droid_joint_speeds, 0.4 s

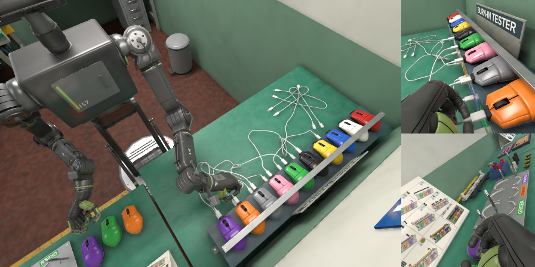R joints -25 12 -14 128 -55 -55 140, 407 -260 105, 92 16 -35, 17 -99 -1, 10, tips 17 29 107, 18 65 108, 6 43 74, -10 40 66, -22 39 59. L joints 40 1 -25 73 -29 -99 116, 621 209 95, 50 2 -87, 4 -100 0, 0, tips 17 -36 106, 19 -54 108, 7 -45 63, -10 -42 56, -22 -41 51. Torso joints 456. Base. Camera 689 60 855, -42 24 -87, 58 81 -5

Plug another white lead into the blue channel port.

[0.00, 0.00, 0.00, 0.00, 0.00, 0.00, 0.00, 0.89, 0.000, 0.000, 0.000, 0.000, 0.000, 0.000, 0.000, 0.000, 0.000, 0.000, 0.000, 0.000, 0.000, 0.000, 0.000, 0.04, -0.01, 0.10, -0.02, 0.12, 0.02, -0.07, 1.00, 0.000, -0.005, -0.006, 0.001, 0.006, -0.005, 0.000, 0.000, 0.000, 0.000, 0.000, 0.000, 0.000, 0.000, 0.000, 0.000, 0.000, 0.000, 0.000]
